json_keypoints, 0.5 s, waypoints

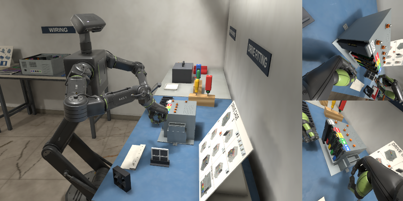R 439 -271 134, 1 1 -100, 90 43 1, 0, tips 17 35 106, 20 54 109, 7 45 65, -10 42 58, -22 41 52. L 408 -63 111, -1 -100 4, -53 4 85, 0, tips 15 -44 124, 22 -54 125, 4 -51 125, -13 -51 121, -28 -53 109. Base. Camera 457 -1319 676, -5 93 -37, 100 4 -3
{"right": {"points": [438.4, -272.7, 254.2, 430.2, -275.3, 134.1, 448.3, -266.8, 134.4], "thumb": [17.4, 34.7, 106.2], "index": [19.6, 54.0, 108.5], "middle": [6.6, 44.7, 64.7], "ring": [-10.1, 42.0, 57.8], "little": [-22.0, 41.4, 52.4]}, "left": {"points": [409.3, 56.5, 105.4, 402.3, -63.0, 119.0, 412.9, -63.8, 102.1], "thumb": [15.1, -44.3, 123.9], "index": [21.6, -54.2, 125.2], "middle": [4.4, -50.6, 125.4], "ring": [-12.8, -50.8, 121.5], "little": [-27.7, -52.9, 109.3]}, "base": [0.0, 0.0, 0.000]}

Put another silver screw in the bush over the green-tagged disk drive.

{"right": {"points": [499.5, -187.6, 306.2, 490.5, -190.2, 186.1, 509.3, -182.5, 186.3], "thumb": [17.7, 38.6, 104.3], "index": [19.7, 50.1, 106.7], "middle": [6.6, 44.7, 65.4], "ring": [-10.2, 42.1, 57.6], "little": [-21.7, 41.5, 52.3]}, "left": {"points": [409.5, 56.7, 105.6, 402.5, -62.7, 119.1, 413.1, -63.6, 102.2], "thumb": [15.0, -47.2, 122.3], "index": [21.0, -52.1, 124.4], "middle": [4.5, -49.6, 124.9], "ring": [-12.8, -50.7, 121.5], "little": [-27.7, -53.1, 109.3]}, "base": [0.0, -0.1, 0.000]}
